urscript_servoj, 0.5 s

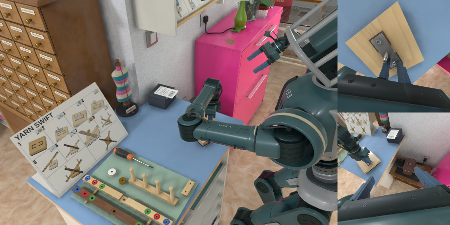R joints 1 57 26 133 -93 81 -7, 399 -290 237, 59 49 -64, 64 -77 0, 110. L joints 80 15 -91 90 -100 86 104, 445 7 49, 0 0 -100, 48 -88 0, 20. Torso joints 359. Base. Camera -50 834 909, 52 -57 -64, -77 -64 -6
servoj([0.0260, 1.0022, 0.4615, 2.3146, -1.6269, 1.4218, -0.1154]) # right
rq_move(0) # right
servoj([1.3943, 0.2695, -1.5929, 1.5773, -1.7455, 1.5002, 1.8185]) # left
rq_move(209) # left
set_torso([0.359])
set_base([0.000, 0.000, 0.0000])

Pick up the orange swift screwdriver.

servoj([0.0267, 1.0028, 0.4608, 2.3155, -1.6272, 1.4217, -0.1142]) # right
servoj([1.4462, 0.3614, -1.6118, 1.6645, -1.8142, 1.5167, 1.8112]) # left
rq_move(121) # left
